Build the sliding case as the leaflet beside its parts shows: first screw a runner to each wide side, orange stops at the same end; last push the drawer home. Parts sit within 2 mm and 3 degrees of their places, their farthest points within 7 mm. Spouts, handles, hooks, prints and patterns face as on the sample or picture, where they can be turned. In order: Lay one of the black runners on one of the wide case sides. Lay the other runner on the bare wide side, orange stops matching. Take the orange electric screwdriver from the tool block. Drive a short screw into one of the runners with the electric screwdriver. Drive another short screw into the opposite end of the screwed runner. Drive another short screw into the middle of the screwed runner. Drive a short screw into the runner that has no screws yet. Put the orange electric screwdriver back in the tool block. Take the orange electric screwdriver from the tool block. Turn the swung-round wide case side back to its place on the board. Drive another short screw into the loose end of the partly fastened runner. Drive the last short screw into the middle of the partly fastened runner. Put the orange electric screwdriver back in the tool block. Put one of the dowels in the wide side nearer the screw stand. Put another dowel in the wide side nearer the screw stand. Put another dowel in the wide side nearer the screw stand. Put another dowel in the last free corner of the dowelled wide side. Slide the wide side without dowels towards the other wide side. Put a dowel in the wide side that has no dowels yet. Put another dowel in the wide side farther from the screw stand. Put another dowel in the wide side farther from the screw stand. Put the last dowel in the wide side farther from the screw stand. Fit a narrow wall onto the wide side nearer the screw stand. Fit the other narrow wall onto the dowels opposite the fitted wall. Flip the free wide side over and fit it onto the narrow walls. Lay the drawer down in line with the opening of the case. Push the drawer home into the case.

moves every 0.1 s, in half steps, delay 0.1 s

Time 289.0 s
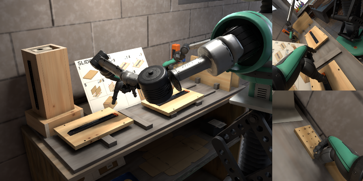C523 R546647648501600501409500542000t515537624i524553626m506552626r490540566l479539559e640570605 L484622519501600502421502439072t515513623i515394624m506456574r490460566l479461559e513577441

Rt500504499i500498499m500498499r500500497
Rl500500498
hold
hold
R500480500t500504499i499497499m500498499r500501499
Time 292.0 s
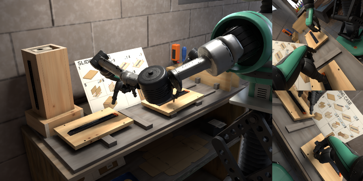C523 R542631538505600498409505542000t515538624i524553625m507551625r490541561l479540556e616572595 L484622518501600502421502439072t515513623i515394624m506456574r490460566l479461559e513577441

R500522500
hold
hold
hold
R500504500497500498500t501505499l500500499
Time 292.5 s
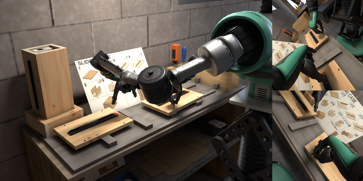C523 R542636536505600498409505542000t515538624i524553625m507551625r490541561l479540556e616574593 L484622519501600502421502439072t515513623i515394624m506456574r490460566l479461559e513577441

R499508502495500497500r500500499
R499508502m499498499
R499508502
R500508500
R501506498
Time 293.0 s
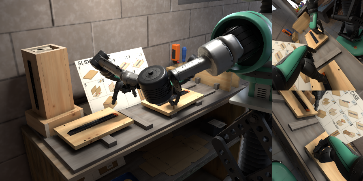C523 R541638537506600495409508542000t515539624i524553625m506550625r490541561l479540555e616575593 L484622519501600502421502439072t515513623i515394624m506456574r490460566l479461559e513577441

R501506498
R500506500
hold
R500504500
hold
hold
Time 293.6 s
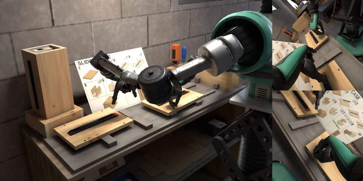C523 R542639536506600496409507542000t515539624i524552625m506550624r490541561l479540555e616576593 L484622519500600502421502439072t515513623i515394624m506456574r490460566l479461559e513577441

hold
Rt500503499i499498500m500500501
R500500500t500499500i500502500m501505501r500500502l500500502
R500498500t500495500i501507500m501510501r500498503l500499504
R500498500t500494500i501510501m501511501r500498504l500499504
R500490500i500507500m500509501
R501482498i499503500m500504500r500500502
R500478500m500501500l500500501
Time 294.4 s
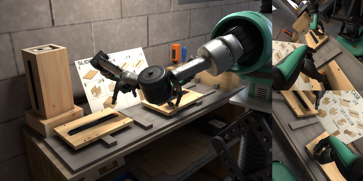C523 R542639536506600495409508542012t515534624i525561626m507560625r491539564l479539559e616576593 L484622519501600502421502439072t515513623i515394624m506456574r490460566l479461559e513577441

R501476503r500501501e497484505
R500474516
R501476535
R500484564
R500494588502500501500
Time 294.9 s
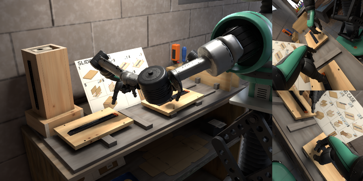C523 R542633539506600496409507542013t515533624i524561626m507561625r491540566l478539560e618572596 L484622519501600502421502439072t515513623i515394624m506456574r490460566l479461559e513577441

R499498601e556478535
R499500606501500503500e556480530
R498500607502500504500e556480527
R498500607
R498498607
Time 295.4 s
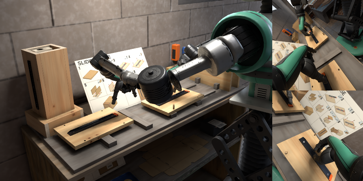C523 R541632565505600497409506542013t515533624i524561626m507561625r491540566l478539560e632567604 L484622519501600502421502439072t515513623i515394624m506456574r490460566l479461559e513577441

R498498607502500501500
R500500608
R500500608502502504500e532486509
R498500607e524486507
R499500606e518488506
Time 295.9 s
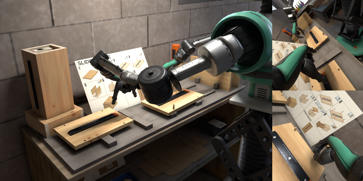C523 R541632594504600498409504542013t515533624i524561626m507561625r491540566l478539560e642564607 L484622519501600502421502439072t515513623i515394624m506456574r490460566l479461559e513577441

R501498607502500501500
R498498607503500502500
R498498607502500504500
R499502606
R499504601
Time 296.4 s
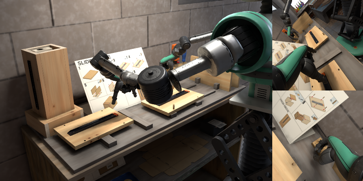C523 R541632622502600500409502542013t515533624i524561626m507561625r491540566l478539560e645562608 L484622519501600502421502439072t515513623i515394624m506456574r490460566l479461559e513577441

R498508591503500502500
R501522567
R500538544
R500542521e482514492
R499536506
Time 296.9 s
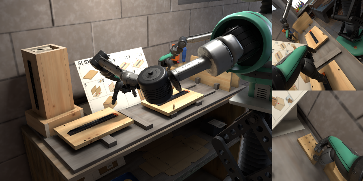C523 R541637642501600500409501542013t515533624i524561626m507561625r491540566l478539560e640566606 L484622519500600502421502439072t515513623i515394624m506456574r490460566l479461559e513577441

R500520500
hold
hold
hold
R500508500
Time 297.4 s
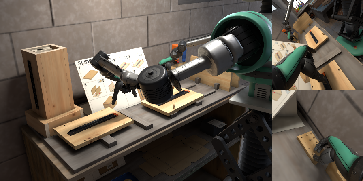C523 R541642643501600501409501542013t515533624i524561626m507561625r491540566l478539560e638567606 L484622519501600502421502439072t515513623i515394624m506456574r490460566l479461559e513577441

R498518499499500502500
R499524497
R500520500
R502514501
R500508500
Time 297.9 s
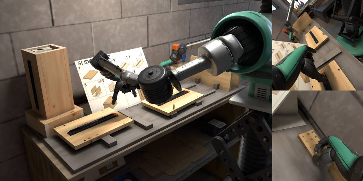C523 R541646643501600500409500542013t515533624i524561626m507561625r491540566l478539560e637569605 L484622519501600502421502439072t515513623i515394624m506456574r490460566l479461559e513577441

hold
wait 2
Rt500504500i500495500m500495500
hold
Rt500504500i500494500m500495500
Rt500504500i500494500m500495500
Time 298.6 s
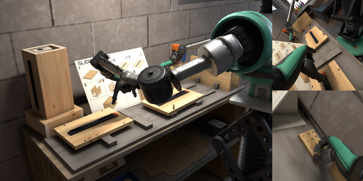C523 R541647643500600500409500542007t515536624i524558626m507558625r491540566l478539560e637570604 L484622519501600502421502439072t515513623i515394624m506456574r490460566l479461559e513577441

Rt500504500i500494500m500495500
Rt500504500m500495499
Rt500502499i499498499m500498499l500500499
Rr499500498l501500498
hold
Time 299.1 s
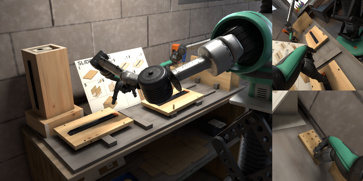C523 R541647643500600501409500542000t515538625i524552626m507553626r491540566l478539560e637570605 L484622519501600502421502439072t515513623i515394624m506456574r490460566l479461559e513577441

Rt501503499r500501498l500500498
hold
hold
hold
R500482500t500503499r500500499
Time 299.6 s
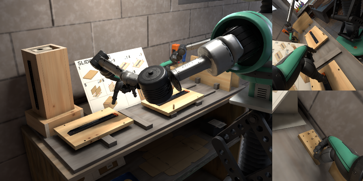C523 R541647643500600500409500542000t515538624i523553626m507553625r490541563l478539557e637570604 L484622519501600502421502439072t515513623i515394624m506456574r490460566l479461559e513577441

R501460498t500504499i500498499r500500498l501501499
R503434499
R504422493m499498499l500501498
R517430466l500500499e541460517
R533450434499500497500
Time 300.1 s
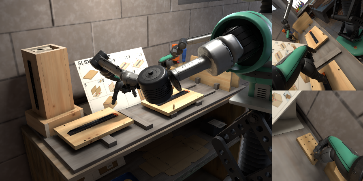C523 R541635643500600501409500542000t515539624i524553625m507554625r490541562l479540556e641565607 L484622519501600502421502439072t515513623i515394624m506456574r490460566l479461559e513577441

R545474413498500496500
R549492406498500496500
R551500403496500495500
R550502402497500494500
R550502402497500494500e538494499
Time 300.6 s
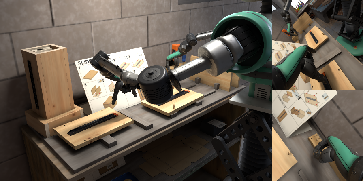C523 R550629624502600500410502543000t515539624i524553625m506553625r490541561l479540555e656560609 L484622519501600502421502439072t515513623i515394624m506456574r490460566l479461559e513577441

R550502402e533494498
R550502402496500495500e527498497
R551504403e525504496
R550500404497500494500
R549502403
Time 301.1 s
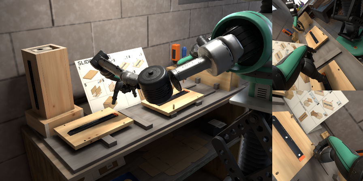C523 R564629596505600498410506543000t515539624i524553625m506553625r490541561l479540555e665559609 L484622519501600502421502439072t515513623i515394624m506456574r490460566l479461559e513577441

R546502409498500496500
R543506417498500496500
R533516434498500496500
R523528451498498496500e488512500
R513534473
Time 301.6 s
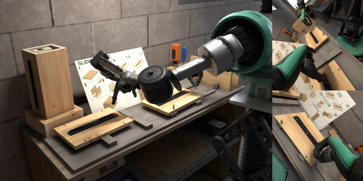C523 R576630574508600496410509543000t515539624i524553625m506553625r490541561l479540555e667563608 L484622519501600502421502439072t515513623i515394624m506456574r490460566l479461559e513577441

R505534491
R501522498
hold
hold
hold
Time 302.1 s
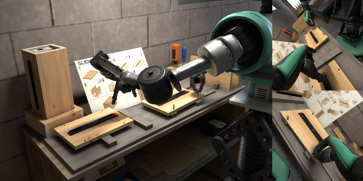C523 R578637570510599496410510542000t515539624i524553625m506553625r490541561l479540555e665565608 L484622519501600502421502439072t515513623i515394624m506456574r490460566l479461559e513577441

R502502501500500504500
R503504502500500507500
R504506500500500507500
R504508500
R502508501
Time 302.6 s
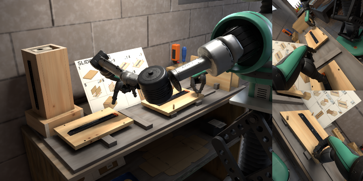C523 R578638571505600496410507542000t515539624i524553625m506553625r490541561l479540555e667565607 L484622519501600502421502439072t515513623i515394624m506456574r490460566l479461559e513577441

R500506500
R498506499
R500506500
R500504500
hold
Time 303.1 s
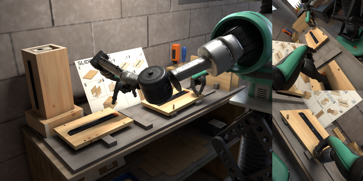C523 R578640571505600496410506542000t515539624i524552625m506553625r490541561l479540555e668566607 L484622519501600502421502439072t515513623i515394624m506456574r490460566l479461559e513577441

R500502500
Ri499497499r499500499
Rt500504499l500500499
Rr500501499
hold
Rt500502499i500501500m500501500r500500501l501500501
R500500500t500497500i500505500m501505500r500500502l501499502
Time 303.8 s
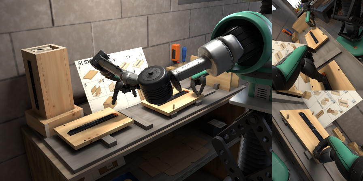C523 R578640571505600496410506542000t515539624i523552625m506553625r490542560l478540554e667566607 L484622519501600502421502439072t515513623i515394624m506456574r490460566l479461559e513577441

R500498500t500494500i501508500m501508500l501498503
R499496502i501508500r500500502l500499503
R499490502i500505500r500500502
R500484500r500500502
R501478498r500500502l500500501
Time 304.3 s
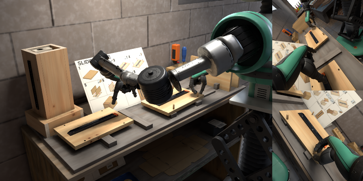C523 R578638571505600496410506542013t515533624i524561625m507561625r490541564l479539558e668566607 L484622519501600502421502439072t515513623i515394624m506456574r490460566l479461559e513577441

R502474501l500500501
R504468509r500499501
R509468521502502501500r500499501
R520474546502506501500
R530482568502508501500
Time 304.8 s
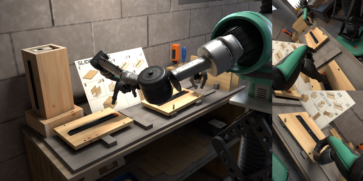C523 R579631574505600497410506543013t515533624i524561625m507561625r490540566l478539559e671563607 L484622519501600502421502439072t515513623i515394624m506456574r490460566l479461559e513577441

R540488583502508504500
R541492588502508504500
R542492591503508502500
R539492589503508502500
R536492581502508504500
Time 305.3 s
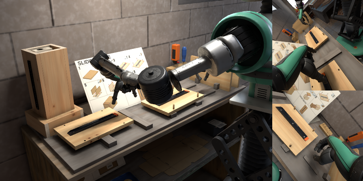C523 R590628596503600499413503550013t515533624i524561625m507561625r490540566l478539559e689557601 L484622519501600502421502439072t515513623i515394624m506456574r490460566l479461559e513577441

R534492573502508504500
R529494563503506502500
R524496551502506501500
R514498529
R504498509
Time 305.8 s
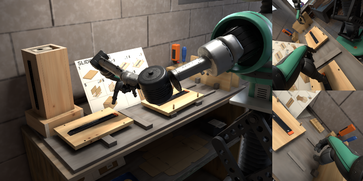C523 R597627612500600500416500554013t515533624i524561625m507561625r490540566l478539559e699553596 L484622519501600502421502439072t515513623i515394624m506456574r490460566l479461559e513577441

hold
hold
hold
B502507503
B505519507
B508534512
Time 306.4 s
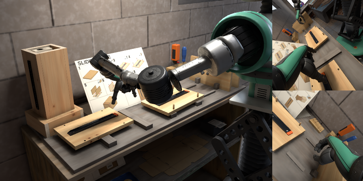C523 R596627613500600500416500555013t515533624i524561625m507561625r490540566l478539559e698553595 L483621517500600502421501439072t515513623i515394624m506456574r490460566l479461559e513577440

B511546517
B513556521
B514561523
B514562523
B513559522
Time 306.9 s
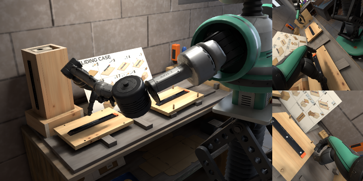C523 R564627594501600500413500549013t515533624i524561625m507561625r490540566l478539559e671553585 L458622491501600502425502433072t515513623i515394624m506456574r490460566l479461559e496577419

B512554520
B510545517
B508534513
B505520508
hold
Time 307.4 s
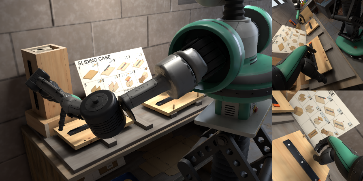C523 R537627576501600501410501543013t515533624i524561625m507561625r490540566l478539559e643553573 L438622467501600503430502429072t515513623i515394624m506456574r490460566l479461559e479577396

hold
hold
R503500502
hold
hold
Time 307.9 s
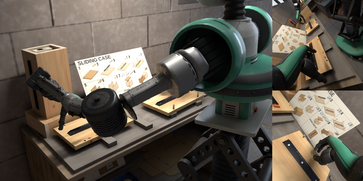C523 R538627577500600500410500543013t515533624i524561625m507561625r490540566l478539559e641553572 L439622467500600502430502429072t515513623i515394624m506456574r490460566l479461559e478577394

hold
hold
hold
hold
L504506521500502500500
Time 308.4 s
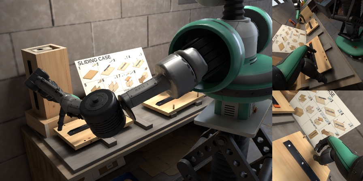C523 R538627576500600500410500543013t515533624i524561625m507561625r490540566l478539559e641553572 L438622467500600502430502429072t515513623i515394624m506456574r490460566l479461559e478577394

L509512547
L514518574500504500500
L517522592500506500500
L521524597500506500500
L519524593499504502500
